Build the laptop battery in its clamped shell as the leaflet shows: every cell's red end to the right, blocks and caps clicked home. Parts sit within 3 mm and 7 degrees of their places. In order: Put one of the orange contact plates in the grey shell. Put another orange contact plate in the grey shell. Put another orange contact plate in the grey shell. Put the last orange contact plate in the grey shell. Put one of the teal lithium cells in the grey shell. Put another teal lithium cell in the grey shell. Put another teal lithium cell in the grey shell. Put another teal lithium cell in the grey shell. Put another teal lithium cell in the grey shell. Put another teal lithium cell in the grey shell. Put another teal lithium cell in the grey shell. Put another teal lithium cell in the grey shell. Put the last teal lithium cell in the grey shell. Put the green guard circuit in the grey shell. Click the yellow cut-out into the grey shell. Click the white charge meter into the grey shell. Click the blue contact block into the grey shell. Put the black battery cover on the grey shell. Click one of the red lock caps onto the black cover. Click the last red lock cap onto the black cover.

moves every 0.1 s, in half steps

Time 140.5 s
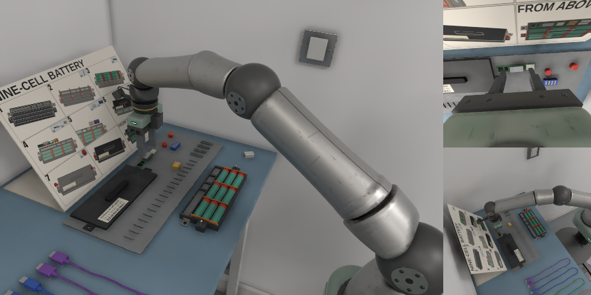C533 R458636451500600500534500594048e520558388

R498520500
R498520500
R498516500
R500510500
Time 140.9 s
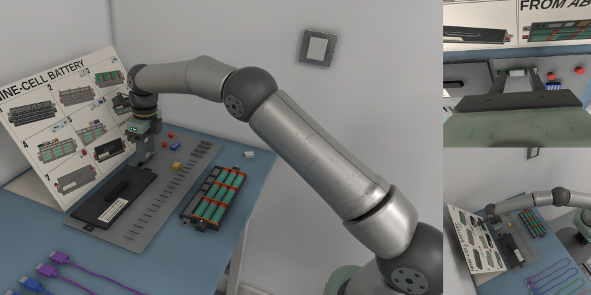C533 R458640451500600500534500594048e519559388

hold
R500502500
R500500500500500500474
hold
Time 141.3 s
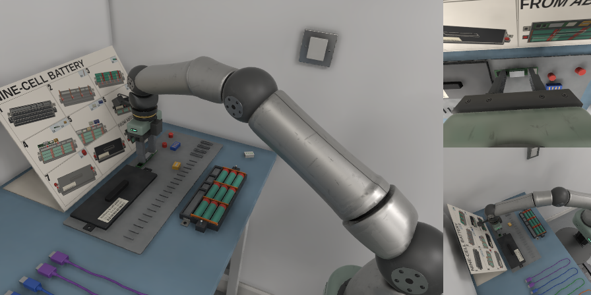C533 R458641451500600500534500594036e519559388

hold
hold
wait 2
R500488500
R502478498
